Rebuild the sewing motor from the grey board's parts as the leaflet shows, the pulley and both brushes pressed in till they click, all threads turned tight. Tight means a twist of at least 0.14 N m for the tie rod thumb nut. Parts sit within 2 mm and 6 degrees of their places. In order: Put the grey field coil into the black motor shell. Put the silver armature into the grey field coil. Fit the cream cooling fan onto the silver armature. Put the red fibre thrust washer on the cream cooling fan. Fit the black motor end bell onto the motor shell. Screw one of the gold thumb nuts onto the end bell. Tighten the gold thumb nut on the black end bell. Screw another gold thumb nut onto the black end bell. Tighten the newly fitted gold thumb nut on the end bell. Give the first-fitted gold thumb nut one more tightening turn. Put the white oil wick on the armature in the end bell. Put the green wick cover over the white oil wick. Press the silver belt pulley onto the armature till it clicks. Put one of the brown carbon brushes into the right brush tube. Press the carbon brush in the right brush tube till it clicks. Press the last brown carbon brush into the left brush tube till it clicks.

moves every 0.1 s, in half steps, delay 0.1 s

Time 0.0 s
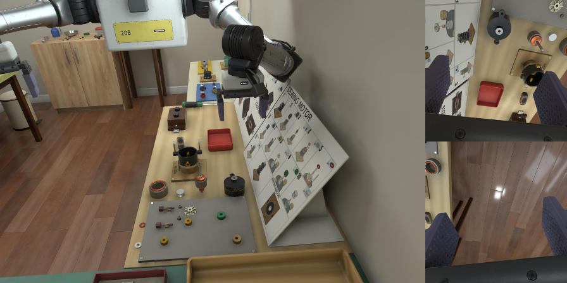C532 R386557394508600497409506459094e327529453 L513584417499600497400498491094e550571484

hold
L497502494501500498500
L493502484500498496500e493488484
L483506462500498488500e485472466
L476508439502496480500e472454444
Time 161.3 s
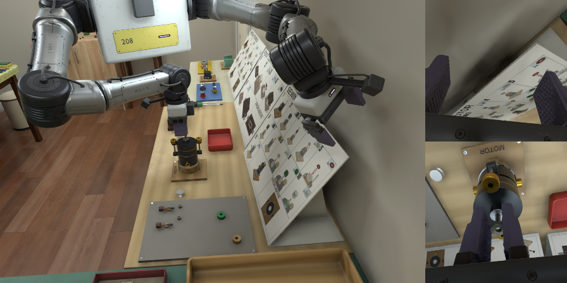C532 R467614450500600500496500600016e403559400 L561572382560579513436557449094e546536457

hold
hold
hold
R500506500
R500512500
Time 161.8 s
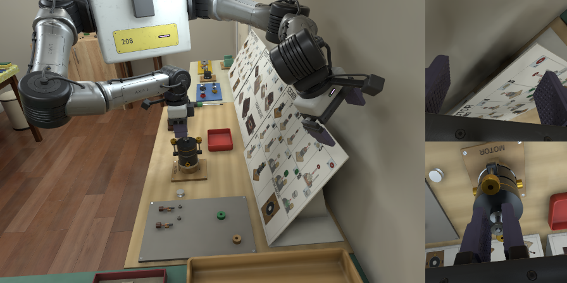C532 R467615450500600500496500600016e402559400 L561572382560579513436557449094e546536457

R500518500
R500518500
R500514500
R500506500500500500510
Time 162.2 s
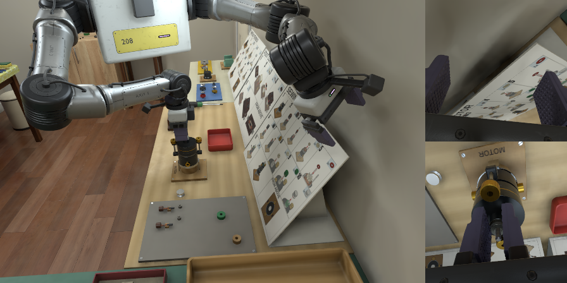C532 R467618450500600500496500600016e402561401 L561572382560579513436557449094e546536457

R500502500500500500509
hold
hold
hold
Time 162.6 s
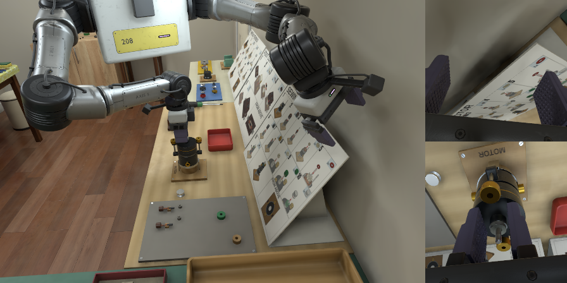C532 R467619450500600500496500600026e402562401 L561572382560579513436557449094e546536457

hold
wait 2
R500488500e503486495
R500474500500498500511
R502450497500496500500
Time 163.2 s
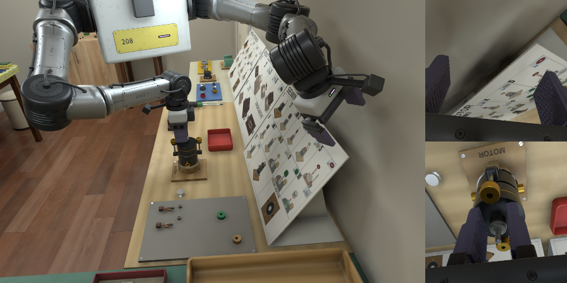C532 R467618450500600500496500600025e402561401 L561572382560579513436557450094e546536457

R504438489499492502500
R519458465495468501500
R534492439488442497500
R543522423476430490500
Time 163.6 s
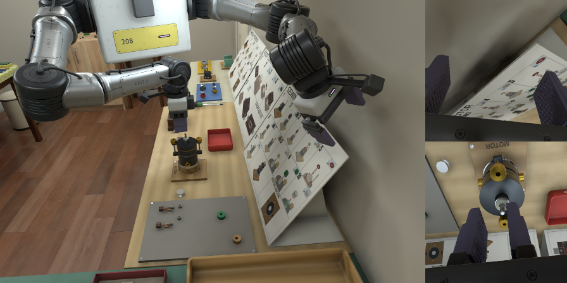C532 R469608447500600498485501599025e404553399 L561572382560579513436557449094e546536457

R545536420465430484500
R544544421459430487500e514478499
R544546421458432496500e527476502
R542546420465432512500
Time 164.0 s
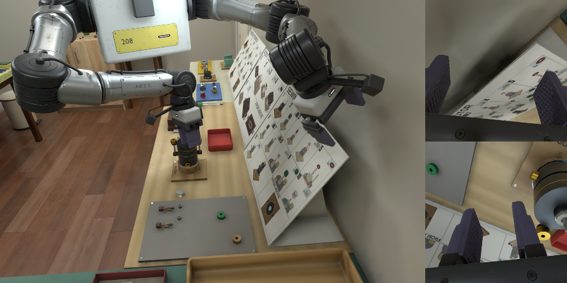C532 R477614431513597480441524577036e405548398 L561572382560579513436557450094e546536457

R540548424473434526500
R539548426481432535500
R538548427487430541500
R539548426494428538500
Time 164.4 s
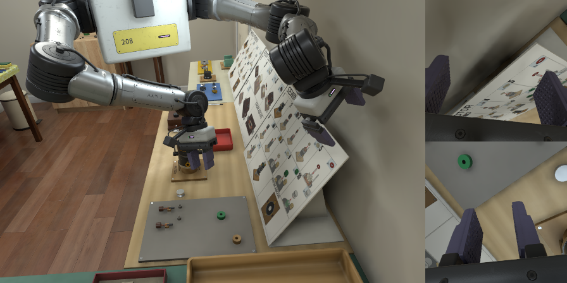C532 R486624415511594467409523534036e415544400 L561571382560579513436557450094e546536457

R538546427496428530500
R538546432493432519500
R536540440490440508500
R526530455493454500500
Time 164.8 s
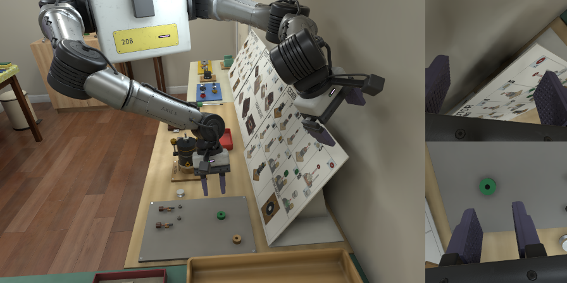C532 R494634399507594467401502485036e424545404 L561571382560579513436557449094e546536457

R516518472497470498500
R507510488498486499500
R502504497498496499500
hold
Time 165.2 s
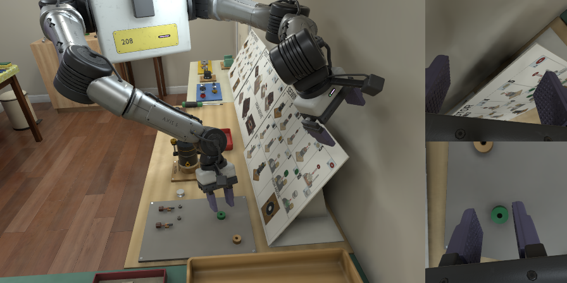C532 R498639392514593466408500462036e425548405 L561572382560579513436557449094e546536457

hold
R500510500
R500524500
R499538502
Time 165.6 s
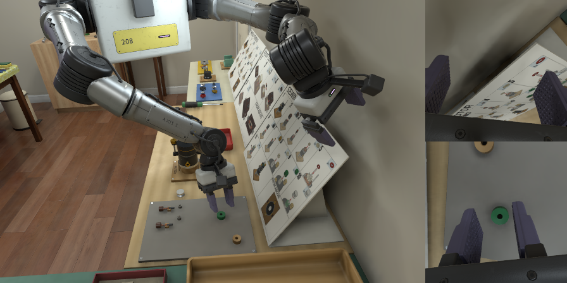C532 R498639392515593466408500461036e425548405 L561571382560579513436557449094e546536457

R497542501e497544512
R500534500e496538511
R500520500
R501506498
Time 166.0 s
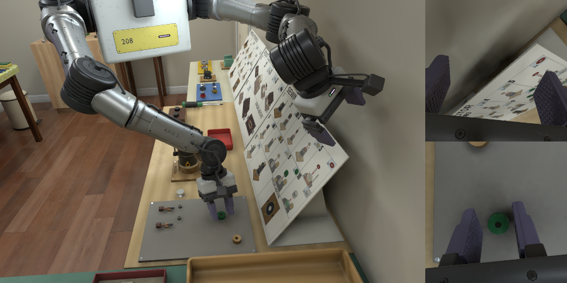C532 R497647392514593466408500461036e425556408 L561571382560579513436557449094e546536457

R500502500
R499502502500500500464
hold
hold
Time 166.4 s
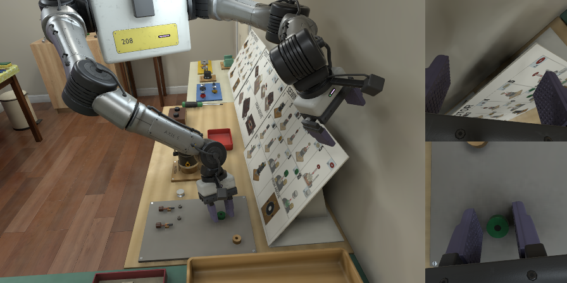C532 R498648392514593466408500461036e425557408 L561572382560579513436557449094e546536457

hold
hold
hold
hold
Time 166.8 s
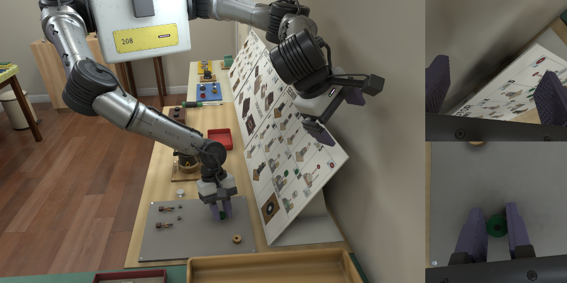C532 R498648392514593466408500461023e425557408 L561572382560579513436557449094e546536457

hold
R501486498
R498470503500498500500
R486454527500490500500
R473446554500480500500
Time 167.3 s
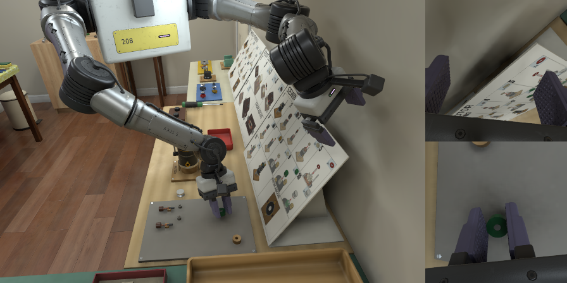C532 R497644393515593466408500460023e424555407 L561571382560579513436557449094e546536457

R464440576500472500500
R460438588502468501500
R460438592502468501500
R458440591500468500500
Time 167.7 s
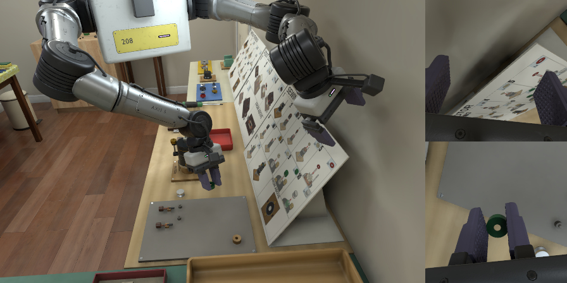C532 R490631409522593470418500443023e417544401 L561572382560579513436557449094e546536457

R457440593500468500500e488446488
R457440593502466501500e492450493
R460438592501466503500
R460440592502468501500
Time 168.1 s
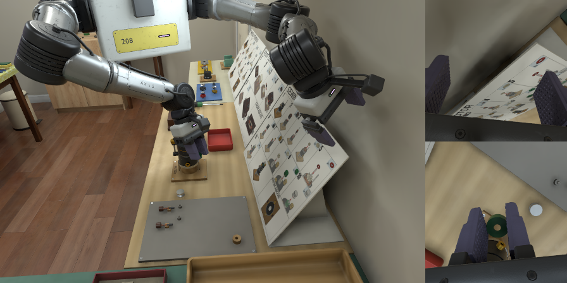C532 R481618429528593476434500425023e414534398 L561571382560579513436557449094e546536457

R460444588500470500500
R463450578500472500500
R475462557500478500500
R485476538502486501500
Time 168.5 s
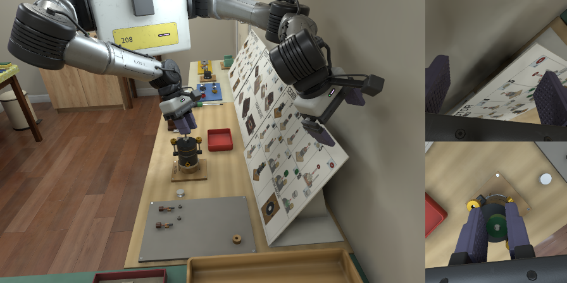C532 R474607446533593482451500413023e414526398 L561572382560579513436557450094e546536457

R492490518
hold
hold
hold
R503510499
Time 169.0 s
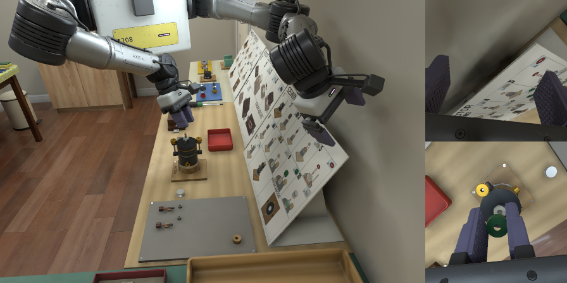C532 R472605449533593484454501411023e415524398 L561571382560579513436557449094e546536457

R502520501498500499500
R500528500
R500530500
R500526500
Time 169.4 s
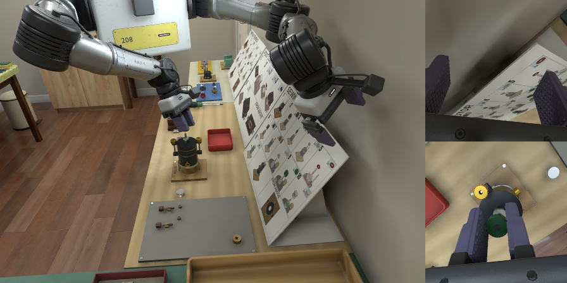C532 R472610449533593483454500411023e415527398 L561572382560579513436557449094e546536457

R500518500
R500510500
hold
R500500500
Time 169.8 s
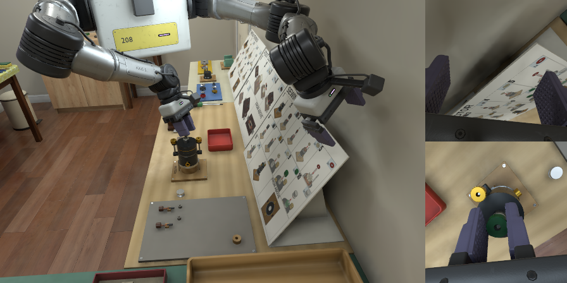C532 R472613449533593483454500411023e416530399 L561572382560579513436557449094e546536457

hold
R500500500
R500508500
R500516500
R500522500
R500524500
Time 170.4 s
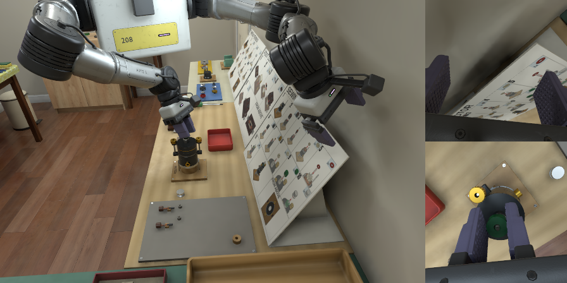C532 R472615449533593483454500411023e416532399 L561572382560579513436557449094e546536457

R500518500
R500508500500500500510
R500502500500500500508
hold
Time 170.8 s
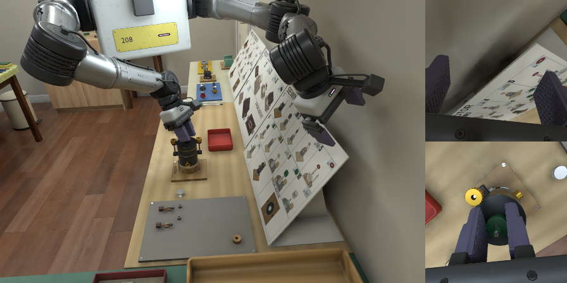C532 R472618449533593483454500411023e416534399 L561572382560579513436557449094e546536457

hold
hold
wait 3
R500490500
R501476498500500500505
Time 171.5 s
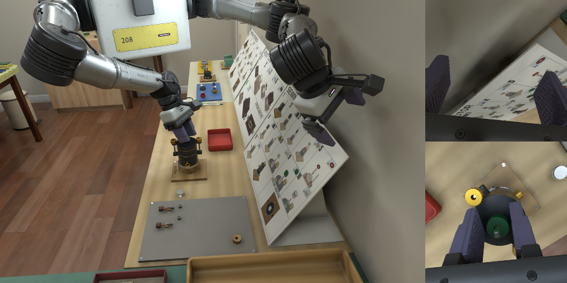C532 R472618449533593483454500411031e416535399 L561572382560579513436557449094e546536457

R499454490502508504500
R494442478505518508500
R489452452510538515500
R483478430516558521500
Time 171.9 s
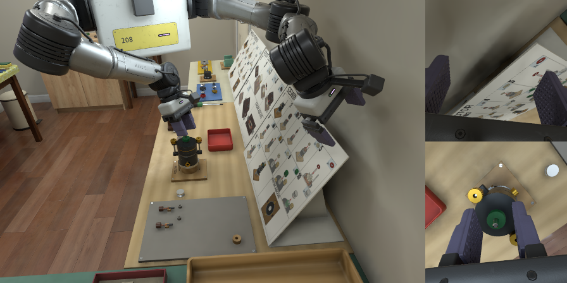C532 R472610447530594483449500414036e415527398 L561572382560579513436557449094e546536457

R482510420519568518500
R485536424521566515500
R484564433521560515500
R486580441521552512500
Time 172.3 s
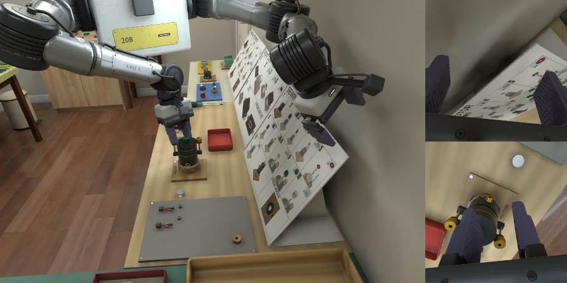C532 R468610432511598487417501444036e406526395 L561572382560579513436557449094e546536457

R490592454518540508500
R492596467515530506500
R495592481509520505500
R499582490503510502500
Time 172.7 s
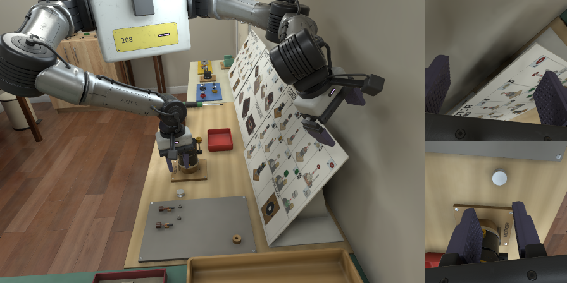C532 R466629422501600499404500473036e401540395 L561571382560579513436557449094e546536457

R500560496500504500500
R499536497
R501516498
Re505498499
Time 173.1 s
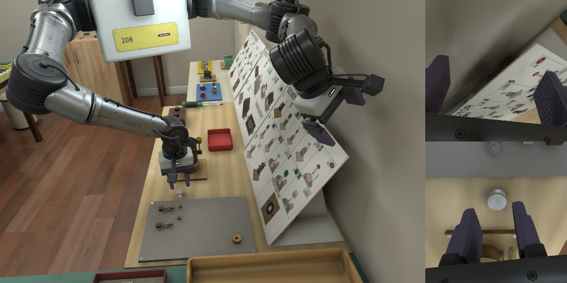C532 R466642420500600500402500478036e402549397 L561572382560579513436557450094e546536457

hold
hold
hold
R500500500
